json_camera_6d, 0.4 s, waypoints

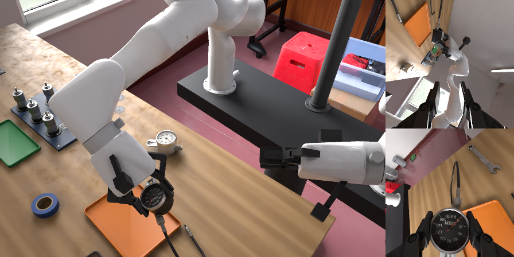R -81 143 706, 61 77 20, -79 62 4, 58. L 151 56 634, -97 -3 24, -22 -29 -93, 36. Camera 730, 0 -72 -69
{"right": {"position": [-0.081, 0.143, 0.706], "rotation": [0.094, 0.178, -0.979, -0.786, 0.617, 0.037], "gripper": 0.058}, "left": {"position": [0.151, 0.056, 0.634], "rotation": [-0.098, 0.956, -0.278, -0.217, -0.293, -0.931], "gripper": 0.036}}

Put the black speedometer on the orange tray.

{"right": {"position": [-0.113, 0.173, 0.740], "rotation": [0.450, 0.007, -0.893, -0.754, 0.539, -0.376], "gripper": 0.049}, "left": {"position": [0.151, 0.056, 0.634], "rotation": [-0.098, 0.956, -0.278, -0.217, -0.293, -0.931], "gripper": 0.036}}
